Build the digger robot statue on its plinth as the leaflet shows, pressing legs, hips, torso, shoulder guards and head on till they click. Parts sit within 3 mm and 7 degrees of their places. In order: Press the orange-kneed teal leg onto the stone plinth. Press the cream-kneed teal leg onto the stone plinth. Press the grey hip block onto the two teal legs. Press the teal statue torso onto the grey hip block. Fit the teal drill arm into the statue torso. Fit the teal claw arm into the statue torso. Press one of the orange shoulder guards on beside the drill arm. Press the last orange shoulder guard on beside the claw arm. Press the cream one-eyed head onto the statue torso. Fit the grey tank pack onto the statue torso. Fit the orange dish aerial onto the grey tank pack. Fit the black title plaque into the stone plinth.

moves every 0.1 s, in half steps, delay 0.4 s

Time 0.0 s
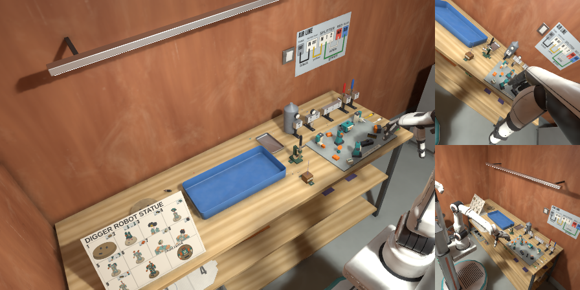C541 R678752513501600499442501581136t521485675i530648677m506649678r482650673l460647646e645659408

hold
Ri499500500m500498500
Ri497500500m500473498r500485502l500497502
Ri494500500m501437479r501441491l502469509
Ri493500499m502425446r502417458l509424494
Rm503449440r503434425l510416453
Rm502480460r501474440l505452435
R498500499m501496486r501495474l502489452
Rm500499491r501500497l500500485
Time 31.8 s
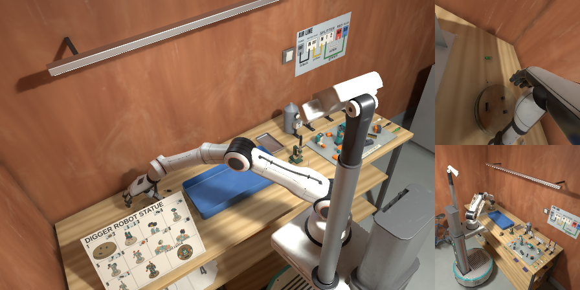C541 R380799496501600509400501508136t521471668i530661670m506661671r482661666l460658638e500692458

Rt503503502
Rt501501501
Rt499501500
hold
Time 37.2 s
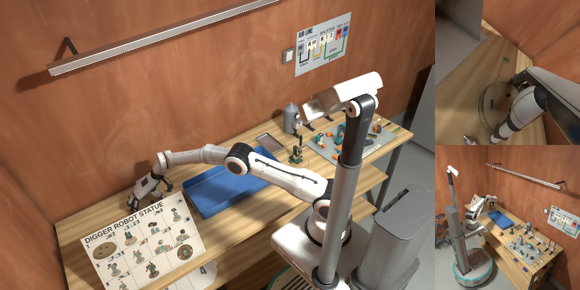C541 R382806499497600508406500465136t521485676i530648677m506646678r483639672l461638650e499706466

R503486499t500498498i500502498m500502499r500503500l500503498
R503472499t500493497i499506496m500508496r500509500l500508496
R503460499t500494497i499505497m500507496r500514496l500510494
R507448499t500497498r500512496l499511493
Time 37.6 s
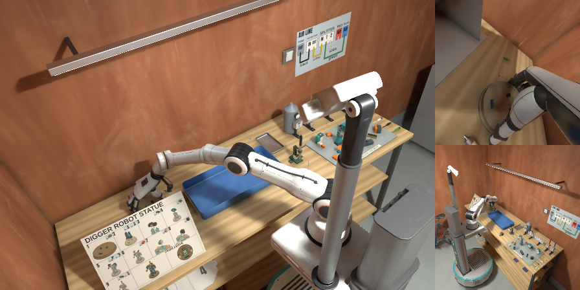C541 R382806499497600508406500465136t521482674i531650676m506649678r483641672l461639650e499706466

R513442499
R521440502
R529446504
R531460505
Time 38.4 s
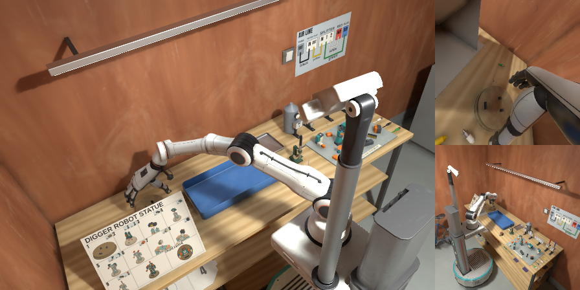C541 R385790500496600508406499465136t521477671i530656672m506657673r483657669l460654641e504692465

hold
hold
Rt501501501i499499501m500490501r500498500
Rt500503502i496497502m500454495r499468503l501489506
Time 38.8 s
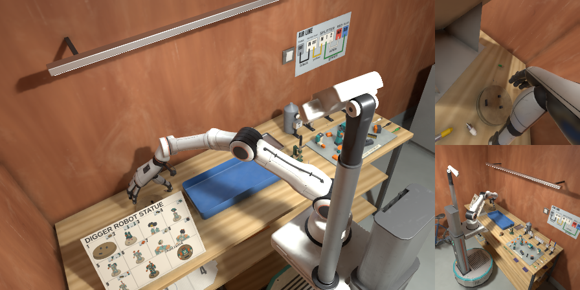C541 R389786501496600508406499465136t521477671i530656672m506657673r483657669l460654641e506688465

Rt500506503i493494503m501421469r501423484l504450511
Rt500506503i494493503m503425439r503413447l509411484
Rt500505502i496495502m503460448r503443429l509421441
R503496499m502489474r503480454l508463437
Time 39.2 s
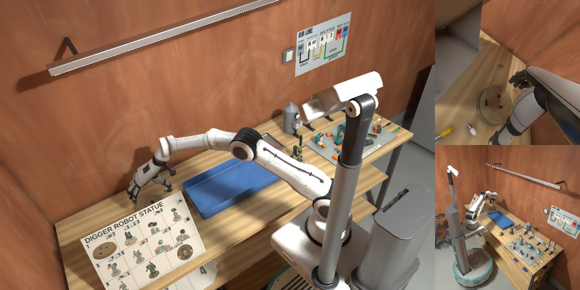C541 R389786501497600508406500465136t521477671i529656673m506648674r482654669l460653641e506688465

Rm500497490r501497484l501495465
Rm500499492r500500497
R503498499r500502494l500500497
Rm500500498r500501495
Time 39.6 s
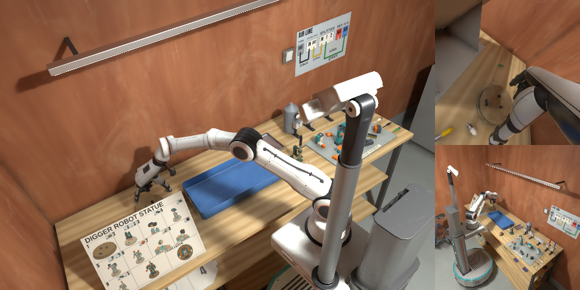C541 R389786501497600508406500465101t521484675i522649676m509563614r485558606l471555605e506688465

Rr500500497
Rr500499498
hold
hold
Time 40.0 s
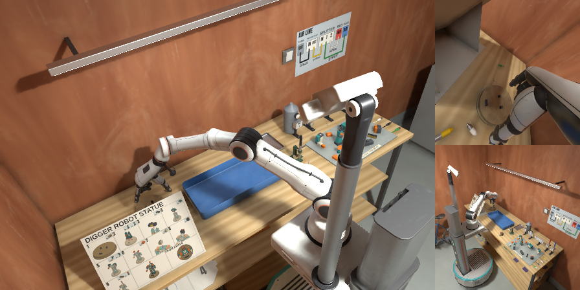C541 R389786500497600508406500465099t521485675i521648676m509562605r486558597l470555585e506688465

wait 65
R504484500t500511502i500496502
R508468501t500517502i500490502
R519450506500502500500t500516501i500490501
R532440512498506499500t500512500i500489500
R555430519496510498500t500511500i500489500
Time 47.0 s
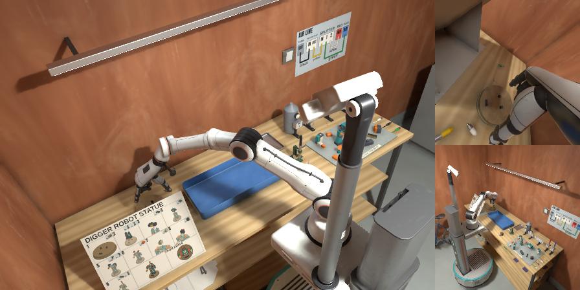C541 R389786500497600508406500465099t521485675i521648676m509562606r486557594l470555585e506688465

R578430527495512496500t500514500i500488500
R596434535495514496500t500513500i500488500
R605442539493516495500t500510500i500488500
R611452541493518495500t500509500i500488500
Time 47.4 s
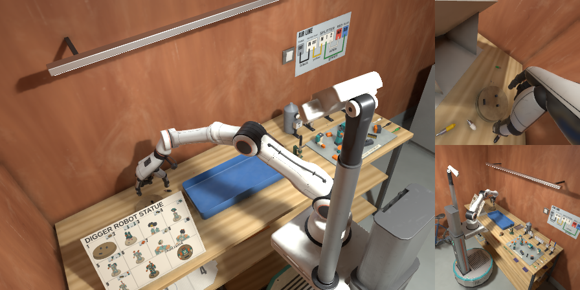C541 R394775502497600507405499468071t521505677i522633678m509562606r486557594l470555585e510681464

R614458543492520494500t500508500i500488500
R619464543492520494500t500508500i500488500
R620468545492518494500t500509500i500488500
R619472543492518494500t500502499i500496499r500500499
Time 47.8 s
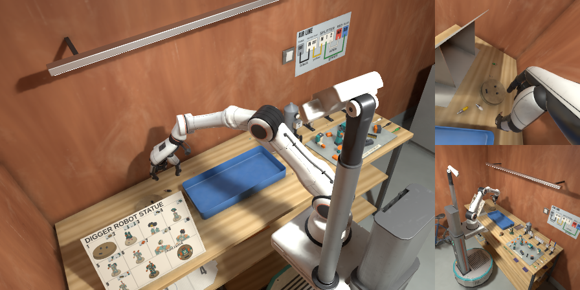C541 R414762510499600504402499480047t521521677i522617678m509562606r486557594l470555585e524664463

R620474545492518492500t501514497i501485497m500500497r500501496l501501497
R620478545494518493500t500502500i500497500m500501500r500501500l501500500
R622480546493520495500t500506499i500494499m500500499r500500499l501500500
R621484543491520496500t501518496i502483496m500500497r500500497l500500498
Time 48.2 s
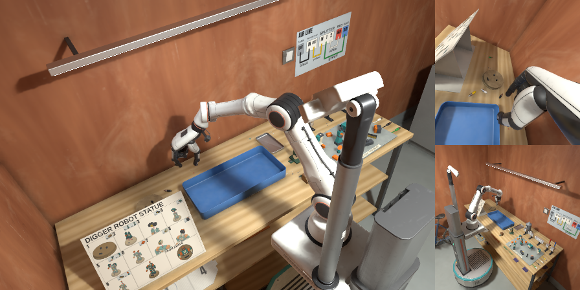C541 R439755519500600498400500494029t521532677i522601678m509562605r486557594l470555585e539653461

R621486543491520496500t500501500i500499500m500500501r500500501l500500501
R620488545492518494500t499491502i498509502m500500503
R624488547493518495500t499487503i498513503
R624490547493520497500
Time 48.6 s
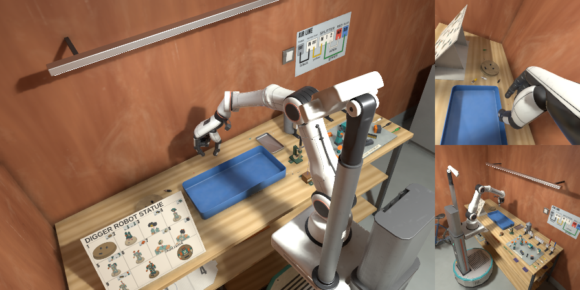C541 R465750528501600493400502509017t522539675i522594677m509562604r486557592l470556584e553646458

R622490544493520497500
R622494544493518497500
R622494546493518497500
R624496547492520499500
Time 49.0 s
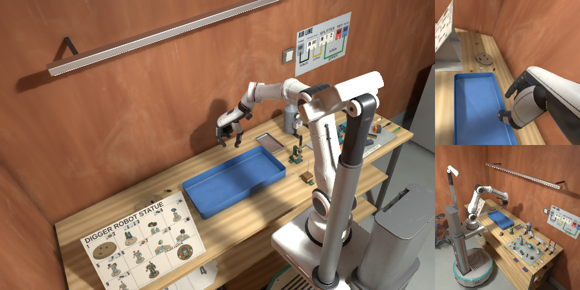C541 R491748537500599487403503524023t521536676i522597678m509562606r486557594l470555585e562644456

R622498544492520499500
R622500544492520499500
R624502545492520499500
R622502544492518499500
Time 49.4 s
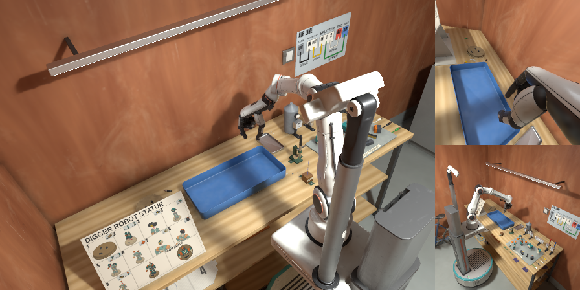C541 R517746547498598482408505538024t521535677i522598678m509562606r486557594l470555585e570643457

R621504543492518499500
R622506544494520499500
R622508544494520499500
R623510542494520499500
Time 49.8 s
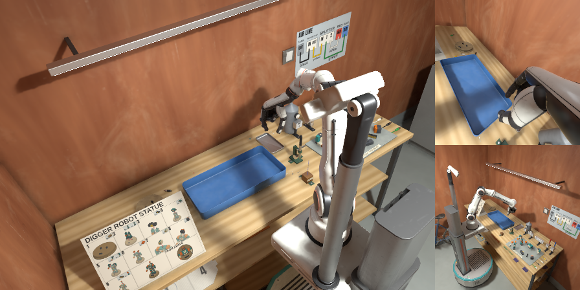C541 R544746556493597477415506552024t521535677i522598678m509562606r486557594l470555585e576645462

R621512542493518501500
R621512542495518502500
R622514544496520500500
R619518543495520502500
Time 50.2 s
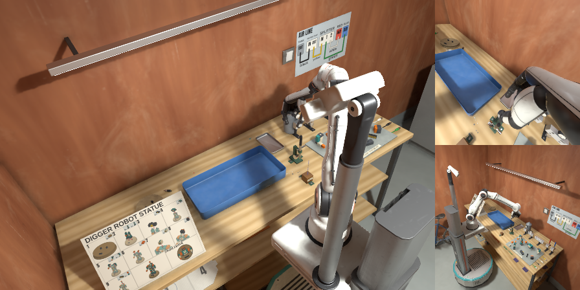C541 R570748566488595473423508563024t521535677i522598678m509562606r486557594l470555585e585649470

R620522541495520502500
R620526541495520502500
R616530539495518502500
R616540539497518503500
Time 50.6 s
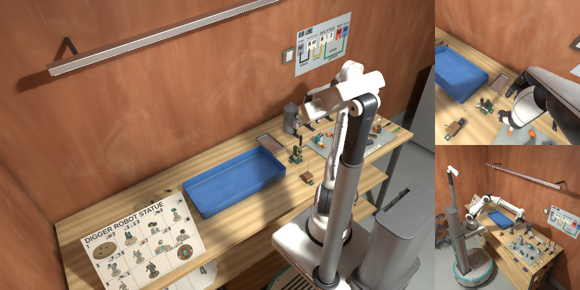C541 R596750575481594470433510574024t521535677i522598678m509562606r486557594l470555585e596658479

R609548536497518503500
R588562529497516501500
R561572520500512500500
R530572511
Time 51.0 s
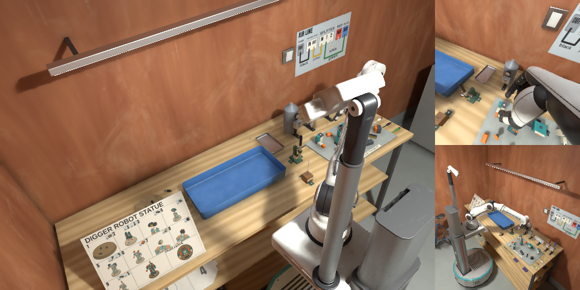C541 R622756584474591469444512582024t521535677i522598678m509562606r486557594l470555585e610673489

R509562504
R500544500
R498526499501500498500
R498510499
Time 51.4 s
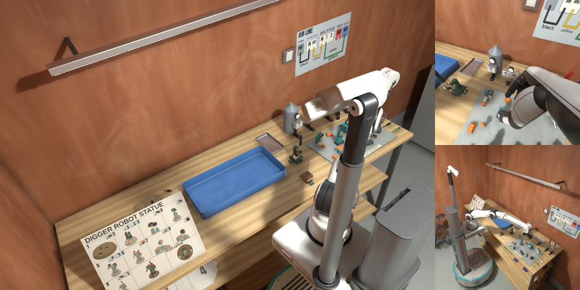C541 R638770590469590470452513587024t521535677i522598678m509562606r486557594l470555585e622695496

hold
hold
hold
hold
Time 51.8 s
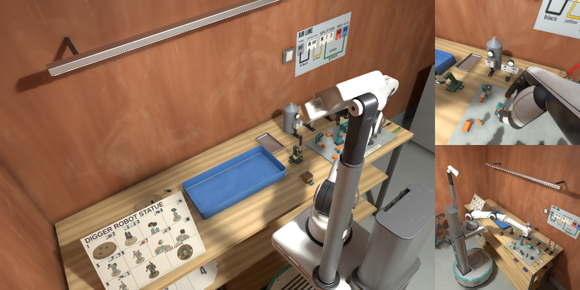C541 R639779590469590470452513587024t521535677i522598678m509562606r486557594l470555585e623700497

R497498497
R495498496
hold
hold
hold
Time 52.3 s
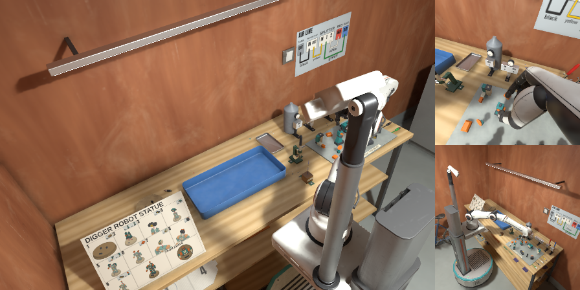C541 R639779590470590470452513587024t521535677i522598678m509562606r486557594l470555585e623700497

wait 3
R496502494
R493506491
R490510487
R491514485
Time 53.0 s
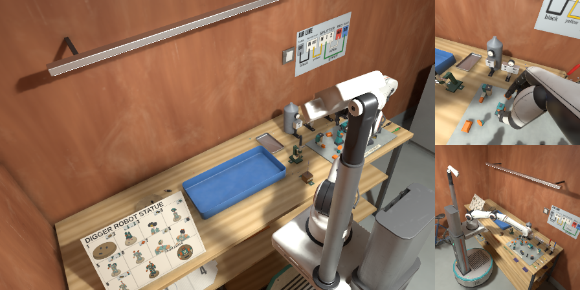C541 R638779590470590470452513587024t521535677i522598678m509562606r486557594l470555585e623699497

R494522489500498500500
R497528492
R498528495
R497524497t500503500i499498500
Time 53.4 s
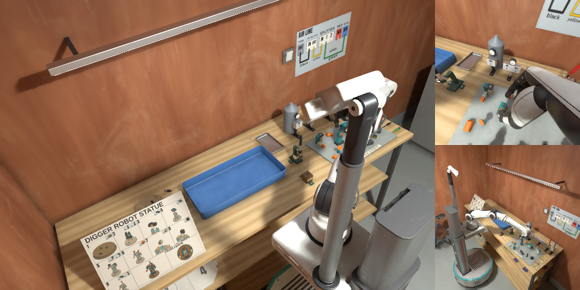C541 R637781588470590470452513587024t521535677i522598678m509562606r486557594l470555585e622696497

R499516497t500505500i499496500
R499508497t500505500i500495500
R499502497t500504500i500495500
Rt500504500i500495500
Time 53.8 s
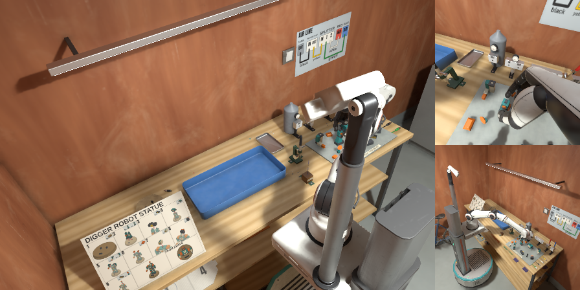C541 R636787587470590470452513587024t521535677i522598678m509562606r486557594l470555585e622697497

Rt500504500i500495500
Rt500504500i501494500
Rt500504500i501494500
Rt500504500i500499500
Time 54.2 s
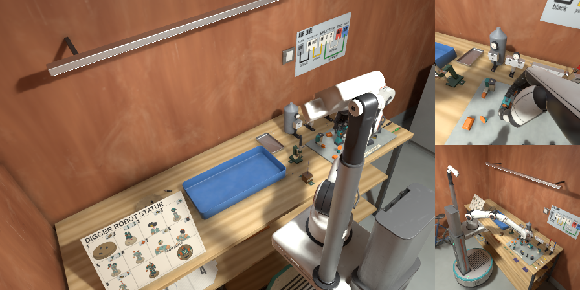C541 R636789587470590470451513587015t521541677i522593678m509562606r486557594l470555585e622698497

Rt500505499i500494498m500500499r500500499l500500499
Rt501510497i502488496m500500495r500500496l500500496
Rt501514495i502483494l501501496
Rt500508497i501490497m500500495r500500496l501501496
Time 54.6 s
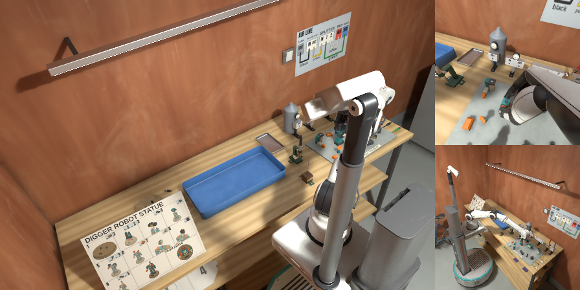C541 R636789587470590470452513587009t521545677i522588679m509562606r486557594l470555585e622698497

Rm500500495r500500496l501501496
Rt501508498i501491498r500500496
R498494499m500500496r500501496l500501497
R499484497m500500496r499501496l500501497
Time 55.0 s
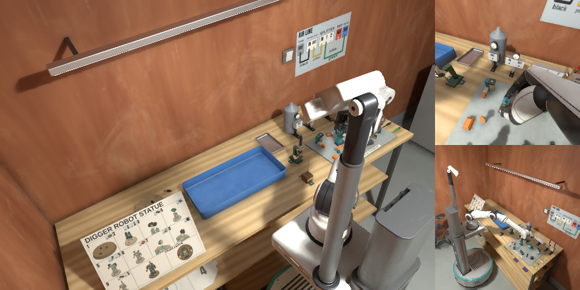C541 R636789587470590470452513587006t522546676i522586678m509562601r486557590l470556581e622698497

R499468497
R501448498m500500496r499501496l500501497
R499430497
R492408494t501509498m500501497r500502498l500501498
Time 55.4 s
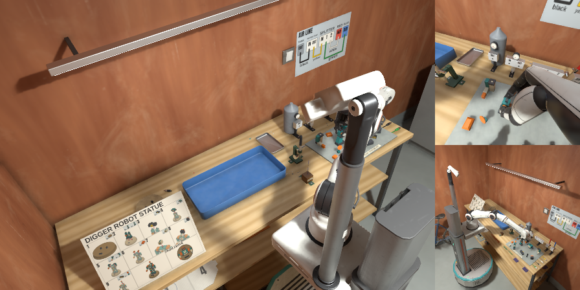C541 R636789587470590470452513587007t521546676i522586678m509562596r486558585l470557576e622698497

R480394491500502500500t502512497i502488496m500501497r500502499
R457396484500506500500t502514496i503486495m500501498r500502499
R435404474499508502500t502517495i503483494
R416414468499508502500t502519494i503481493
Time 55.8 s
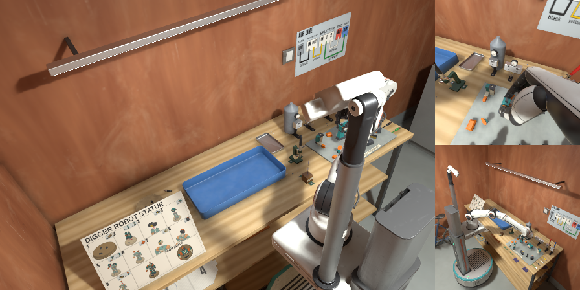C541 R636777587470591470452513587007t521546676i522586678m509563591r486559581l469559573e621693495

R405426463498510499500t502520494i503480493
R395438461498512499500
R391446459499512502500
R390454457499512502500
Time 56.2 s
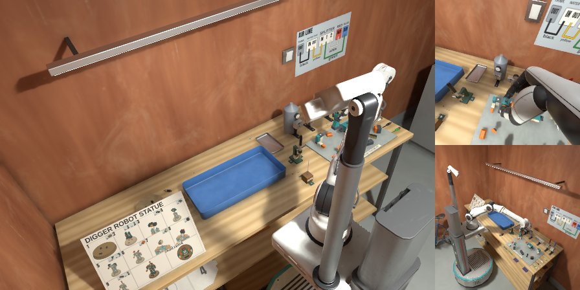C541 R625755583468591472456512589007t522546676i523585678m509564589r486561580l469559572e614675488

R388458456499512502500
R384462456499512502500
R384468456500512500500
R384472456498514499500
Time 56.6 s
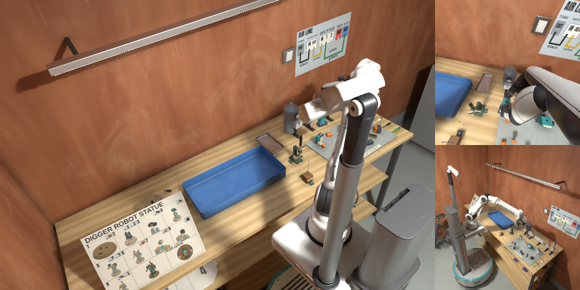C541 R602743575466591475465512593007t521547676i523585678m509564589r486561580l469559572e600655474

R385474454499514502500
R383478454499512502500
R385480454500512500500
R382482455500514500500
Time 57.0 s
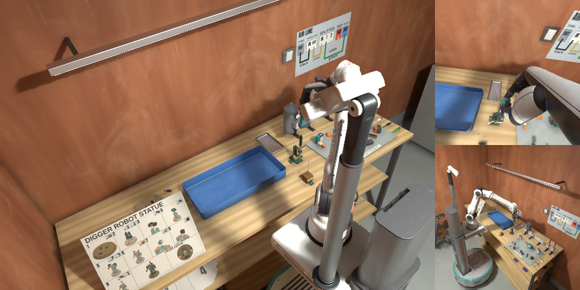C541 R577736566464591479474512596007t521547676i523585678m509564589r486561580l469559572e587644458

R382486455499514502500
R382490455499512502500
R382490455499512502500
R390492457499514502500
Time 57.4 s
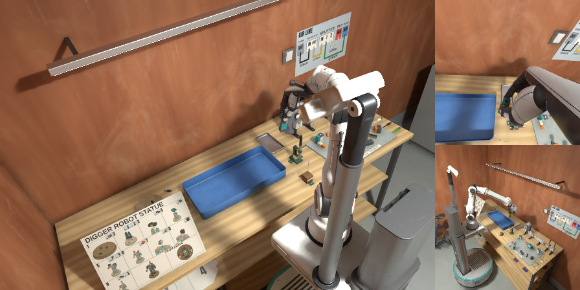C541 R551731557462591482485513598006t521547676i523585678m509564589r486561580l469559572e578638441

R396494459499514502500
R401496462501512503500t503520494
R408498467501510503500
R442496477499506502500
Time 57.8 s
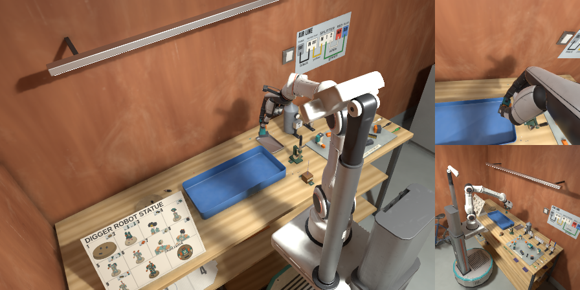C541 R525730548460591486495513599006t521547676i523585678m509564589r486561580l469559572e576637429

hold
R502498501
hold
hold
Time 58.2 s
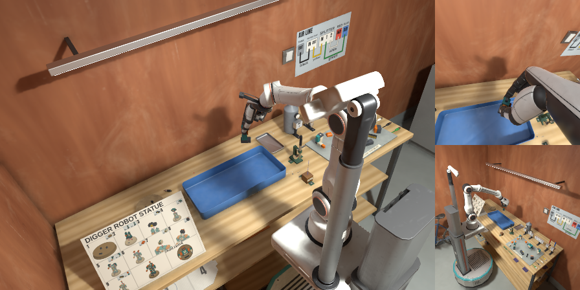C541 R504729541459591490503512599006t522547676i523585678m509564589r486561580l469559572e577637425

hold
R503498499
R504498500
hold
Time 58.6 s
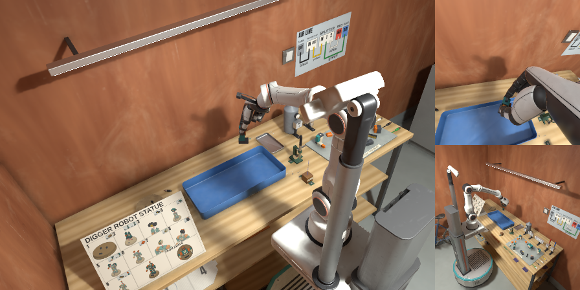C541 R503729540459590490503513599006t522547676i523585678m509564589r486561580l469559572e577637425

hold
hold
R461500483500504500500
R422502468500510500500
R401504462501512498500
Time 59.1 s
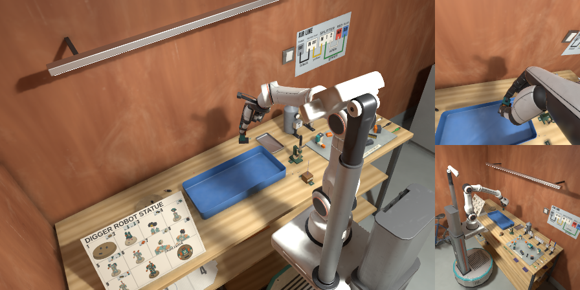C541 R504729540458590490503513599006t522547676i523585678m509564589r486561580l469559572e577637425

R397504462500512500500
R391506459499512502500
R386510457499512502500
R385512454499514502500t504519494
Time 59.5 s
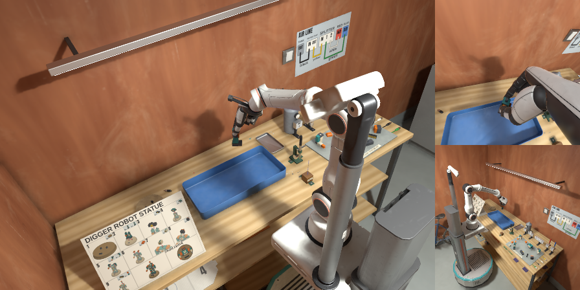C541 R493730536458590492508513599006t522547676i523585678m509564589r486561580l469559572e577637426

R385514454499514502500
R384516456499512502500
R386518457499512502500
R384522456499512502500
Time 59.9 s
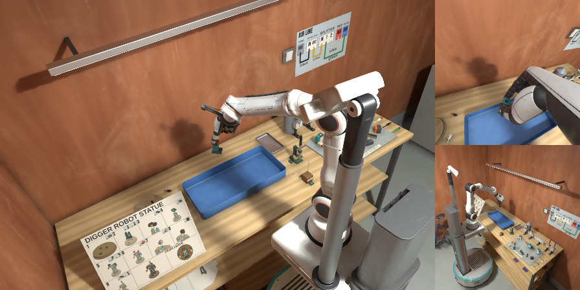C541 R468732528458591496518512598006t522547676i523585678m509564589r486561580l469559572e570638432

R386524455499512502500
R388528456499512502500
R390530457499512502500
R391536459499512502500
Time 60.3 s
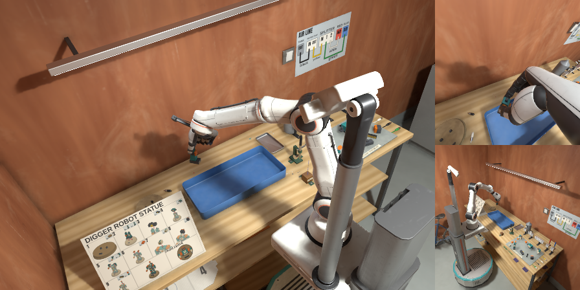C541 R442735519458591501528512595007t523547676i523585678m509564589r486561580l469559572e554641439

R391540459501512503500
R396546459501512503500
R401550462498510504500
R412556466498510504500
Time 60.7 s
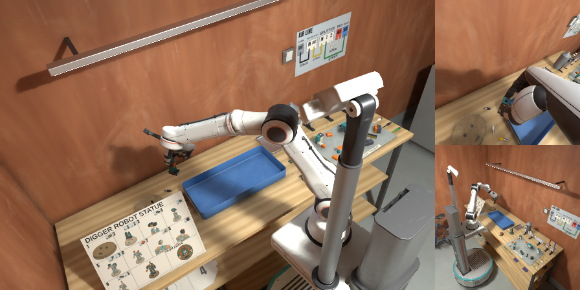C541 R417742510459591505538512592007t523547676i523585678m509564589r486561580l469559572e532651442

R425558472501508503500
R432564475501506503500
R443572480500504504500
R459574484500504504500
